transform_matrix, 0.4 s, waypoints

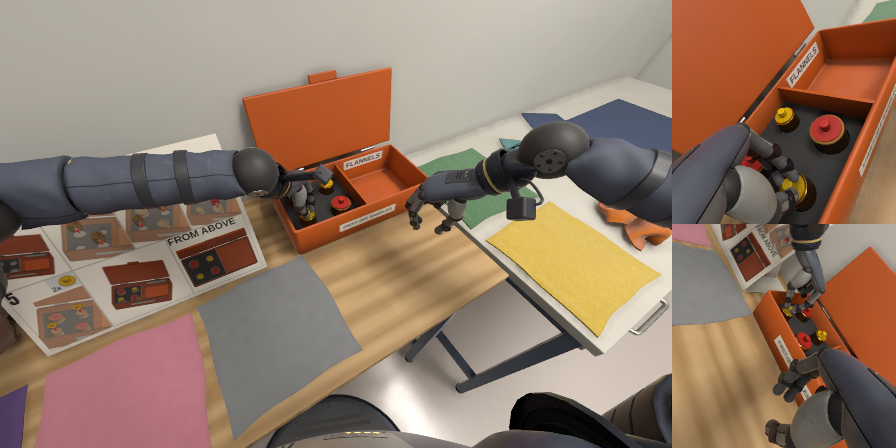R 428 -237 988, 1 0 -100, 57 82 1, 26, tips 15 26 125, 24 67 125, 6 67 125, -10 40 66, -21 39 59. L 549 -2 939, -3 -15 -99, -97 26 -1, 4, tips 14 -35 123, 23 -53 125, 6 -57 124, -10 -43 56, -22 -42 50. Base. Head -8 50. Camera 127 -11 1385, 64 -9 -77, -14 -99 0
right matrix: -0.823 0.567 0.005 0.428 0.567 0.823 0.003 -0.237 -0.002 0.006 -1.000 0.988; gripper: 0.026; thumb: 0.015 0.026 0.125; index: 0.024 0.067 0.125; middle: 0.006 0.067 0.125; ring: -0.010 0.040 0.066; little: -0.021 0.039 0.059
left matrix: -0.255 -0.966 -0.033 0.549 -0.954 0.257 -0.151 -0.002 0.154 -0.007 -0.988 0.939; gripper: 0.004; thumb: 0.014 -0.035 0.123; index: 0.023 -0.053 0.125; middle: 0.006 -0.057 0.124; ring: -0.010 -0.043 0.056; little: -0.022 -0.042 0.050
base: 0.000 0.000 0.000
head: -0.139 0.874

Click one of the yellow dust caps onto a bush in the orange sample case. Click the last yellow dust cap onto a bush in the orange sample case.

right matrix: -0.818 0.575 0.006 0.428 0.575 0.818 0.003 -0.237 -0.003 0.006 -1.000 0.987; gripper: 0.025; middle: 0.006 0.068 0.125
left matrix: -0.256 -0.966 -0.029 0.549 -0.955 0.258 -0.149 -0.002 0.152 -0.010 -0.988 0.940; gripper: 0.000; thumb: 0.016 -0.051 0.119; index: 0.021 -0.044 0.122; middle: 0.006 -0.049 0.121; ring: -0.010 -0.042 0.056; little: -0.021 -0.041 0.051
